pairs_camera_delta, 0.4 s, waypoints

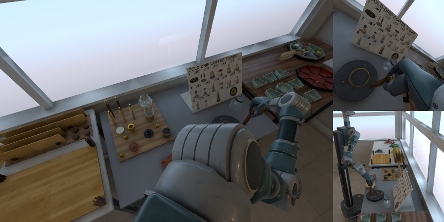R 447 11 762, 0 60 80, -11 -79 60, 5, tips 15 33 124, 15 62 125, 6 45 63, -10 42 56, -22 42 51. Base. Head -61 53. Camera 804, 0 -60 -80

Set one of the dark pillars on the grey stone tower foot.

position x=-2 y=-1 z=+1 grip=-5 thumb thumb_x=+1 thumb_y=+14 thumb_z=-4 index index_x=+2 index_y=-14 index_z=-4 middle middle_x=+0 middle_y=+0 middle_z=+0 ring ring_x=+0 ring_y=+0 ring_z=+0 little little_x=+1 little_y=+0 little_z=+0 | base forward=+0 left=+0 turn_left=+0.0 | head pan=+0.1 tilt=+0.0
